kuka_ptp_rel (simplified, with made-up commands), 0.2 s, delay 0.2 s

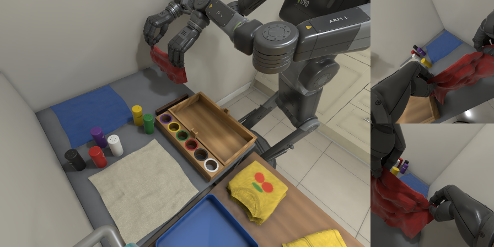R joints 14 33 -5 101 49 -51 -15, 538 -276 167, 37 16 -91, 84 36 40, 0, tips 15 49 120, 22 59 125, 4 57 124, -12 54 122, -28 56 109. L joints 71 -8 -88 75 34 -97 103, 476 -125 169, 2 -3 -100, -93 -37 0, 0, tips 17 -47 122, 17 -60 127, 4 -52 124, -13 -49 122, -27 -51 109. Torso joints 397. Base. Camera 675 500 608, -25 -57 -78, -95 30 8

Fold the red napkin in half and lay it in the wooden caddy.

; hold
